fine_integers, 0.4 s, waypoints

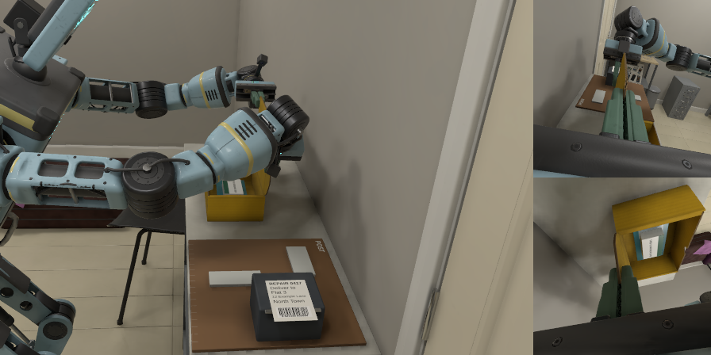R 659 -50 166, -3 59 -81, -100 -2 2, 2. L 654 184 246, 3 -100 0, -100 -3 0, 2. Base. Camera 467 -1239 717, 14 89 -43, 99 -12 8
65854,-5017,16574,-18807,18591,6323,205,65385,18430,24597,12331,-11974,12302,176,0,0,0

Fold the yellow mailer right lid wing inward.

65833,-5077,16627,-18807,18595,6345,0,64436,18412,24387,11064,-13756,14168,0,11,5,0
